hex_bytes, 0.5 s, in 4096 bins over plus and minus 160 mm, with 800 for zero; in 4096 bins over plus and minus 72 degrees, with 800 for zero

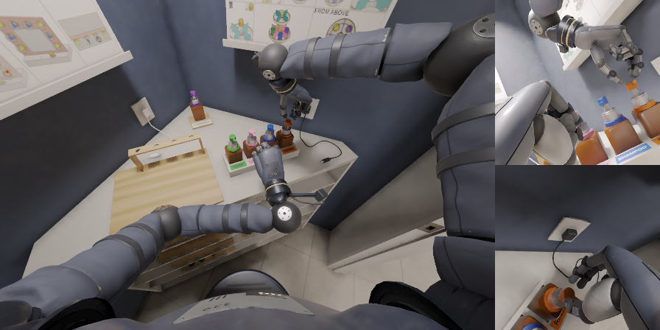R 146 356 499, 0 100 0, 87 0 49, 20, tips 15 29 125, 23 64 126, 6 65 126, -10 41 66, -22 39 60. L 64 397 373, -11 51 85, 18 85 -48, 0, tips 21 -44 80, 18 -46 124, 6 -44 74, -10 -41 66, -22 -39 60. Camera 1395, 0 78 62, 100 0 0

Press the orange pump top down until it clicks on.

7FA8107FA800800800E198028237F28007E17F88067DA7F28007FF7F2800800800800800800800800800FFF800800800800800800800800800800800800800800800
